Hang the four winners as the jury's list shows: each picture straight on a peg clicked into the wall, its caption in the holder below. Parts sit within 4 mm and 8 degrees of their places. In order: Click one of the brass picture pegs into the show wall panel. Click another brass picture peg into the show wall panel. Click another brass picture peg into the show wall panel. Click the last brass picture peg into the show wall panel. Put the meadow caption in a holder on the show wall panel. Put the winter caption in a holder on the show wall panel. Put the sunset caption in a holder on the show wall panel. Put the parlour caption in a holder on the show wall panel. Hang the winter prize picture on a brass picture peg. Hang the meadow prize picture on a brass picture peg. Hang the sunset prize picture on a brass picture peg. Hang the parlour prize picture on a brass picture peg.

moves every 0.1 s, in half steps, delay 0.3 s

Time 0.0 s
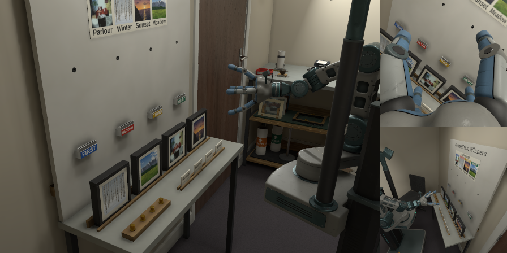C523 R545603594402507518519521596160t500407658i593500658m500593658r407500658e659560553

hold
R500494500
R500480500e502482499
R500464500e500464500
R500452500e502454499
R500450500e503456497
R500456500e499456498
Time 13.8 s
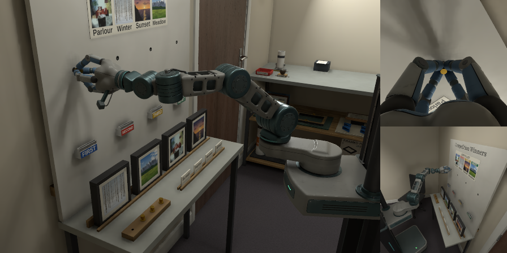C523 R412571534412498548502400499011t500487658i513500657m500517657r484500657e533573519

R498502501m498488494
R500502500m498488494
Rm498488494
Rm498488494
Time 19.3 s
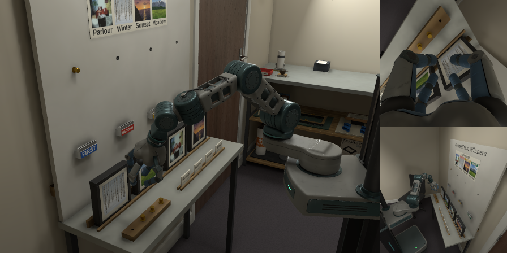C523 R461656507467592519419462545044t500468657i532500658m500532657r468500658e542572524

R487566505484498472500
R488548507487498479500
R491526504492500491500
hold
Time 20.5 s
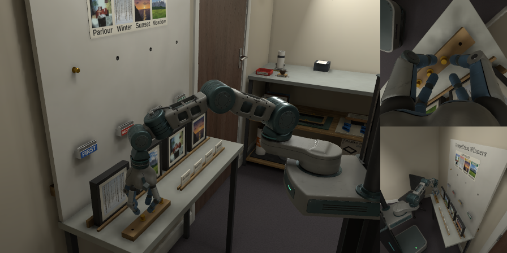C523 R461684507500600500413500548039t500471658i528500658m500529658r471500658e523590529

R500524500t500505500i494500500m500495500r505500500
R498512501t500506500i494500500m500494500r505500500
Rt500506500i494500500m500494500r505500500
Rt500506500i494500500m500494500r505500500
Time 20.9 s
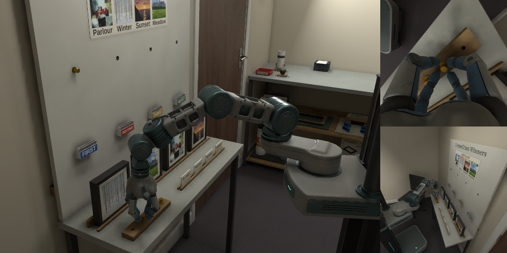C523 R461691507500600500413500548027t500477658i522500658m500524658r476500658e522593528

Rt500506500i494500500m500494500r506500500
Rt500506500i494500500m500494500r506500500
Rt500502498i496500498m500497498r503500498
Rt500505496i492500495m500492495r507500495
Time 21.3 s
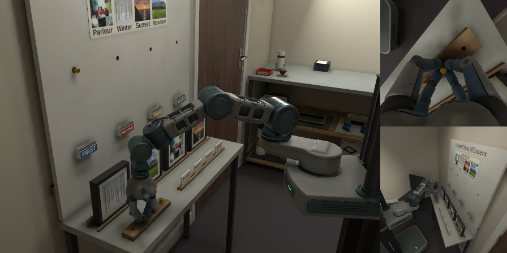C523 R461692507500600500413500548014t500484658i515500658m500517658r482500658e522594528

Rt500508495i487500492m500488493r512500493
Rm500487493r513500493
hold
hold
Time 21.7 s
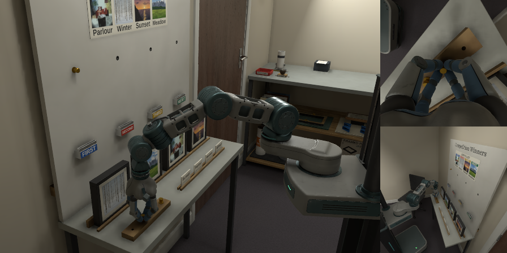C523 R461692507500600500413500548011t500485657i514500658m500516658r483500657e522594528

R500480500e507498506
R500458500r512500494e509486507
R503438501502500504500
R503426501506500508500
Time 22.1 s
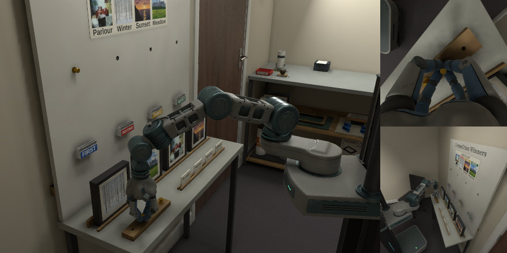C523 R461691507500600500413500548011t500486657i513500658m500515657r483500657e522594528

R505410511509500516500
R507400521512500523500
R509402537516500528500
R511408545520500531500
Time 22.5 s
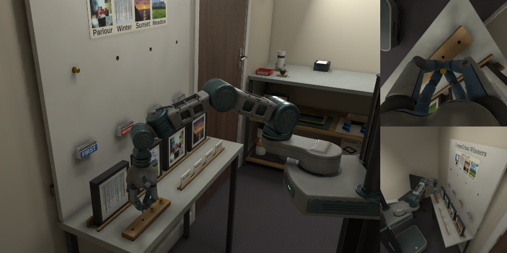C523 R461676508493600503413492548011t500486657i513500658m500515657r483500657e528584529

R510412548520500533500
R512412549520500533500
R510412550520500533500
R509414551520500533500
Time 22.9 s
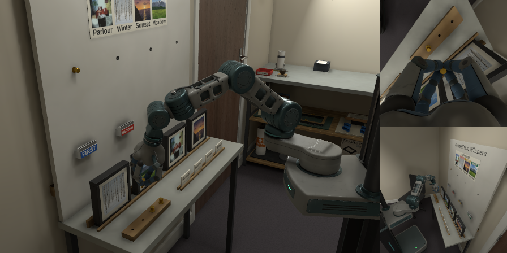C523 R462658516474596513416471547011t500486657i513500658m500515657r483500657e539573531

R506414554520500533500
R504412555520500533500e552478521
R500412556519502533500
R498414557519502533500
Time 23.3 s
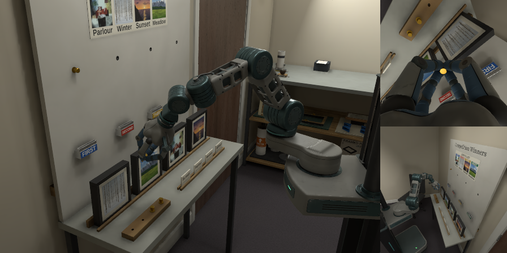C523 R463637528450582527428443540011t500486657i513500658m500515657r483500657e556560536

R495414559519500533500
R491414560520500533500
R490414563519502533500
R487416562519500533500
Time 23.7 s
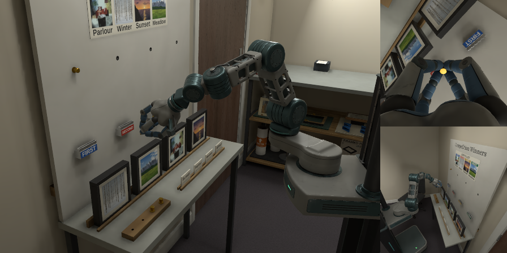C523 R463621539434567536442425532011t500486657i513500658m500515657r483500657e563557540

R485416563519500533500
R484416565518500532500
R484416564518500532500
R484416565519502533500
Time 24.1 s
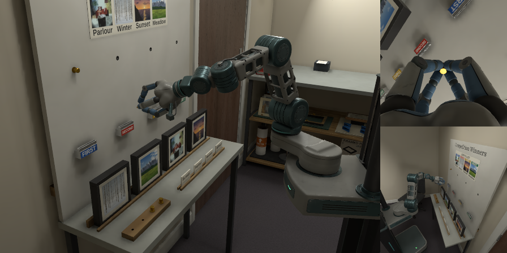C523 R460602552421544543462410521011t500486657i513500658m500515657r483500657e570554545

R484416565519500533500
R479420563518500532500
R462434564513500525500
R443454561510500518500
